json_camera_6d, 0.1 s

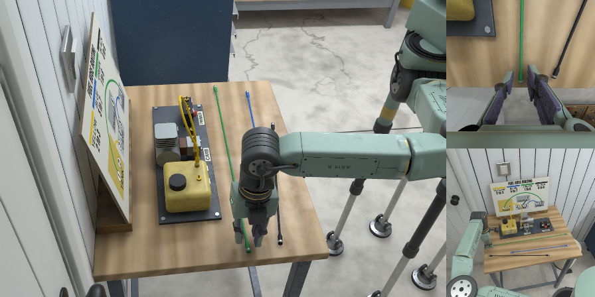R 52 181 973, -5 71 71, 99 -7 14, 26. Base. Camera 845, 5 -71 -70
{"arm": {"position": [0.052, 0.181, 0.973], "rotation": [-0.150, -0.705, 0.693, 0.987, -0.069, 0.143], "gripper": 0.026}, "base": [0.000, 0.000, 0.000]}

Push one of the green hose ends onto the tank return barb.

{"arm": {"position": [0.050, 0.190, 0.983], "rotation": [-0.149, -0.705, 0.693, 0.987, -0.067, 0.144], "gripper": 0.026}, "base": [0.000, 0.000, 0.000]}
